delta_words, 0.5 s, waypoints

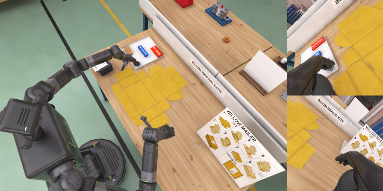R 117 1041 288, -7 100 -5, 84 8 53, 96, tips 15 -12 123, 21 106 124, 4 106 125, -13 107 122, -28 104 102. L -102 1161 861, -12 99 -7, -83 -14 -53, 96, tips 15 12 123, 21 -106 124, 4 -106 125, -13 -107 122, -28 -104 102. Base. Camera 2060, 1 89 46, 100 -1 0

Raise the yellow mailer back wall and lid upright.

R right 34 down 126 away 158 tipnear 1 tipleft 2t500500500 L right 2 down 33 away 4 tipaway 0t500500500 B500500500
